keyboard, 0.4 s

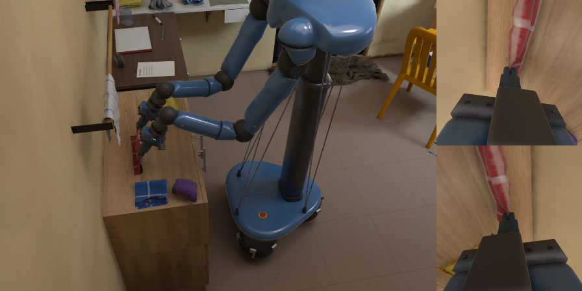R -343 1230 1355, -55 83 -10, -81 -56 -14, 2. L -314 1230 1191, -56 82 -10, 81 57 14, 2. Base. Camera 2124, 1 71 71, 100 -1 0

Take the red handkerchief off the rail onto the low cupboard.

R> d24 f24 w4 k1 j3 x2 L> d23 f24 w4 k1 j3 x2
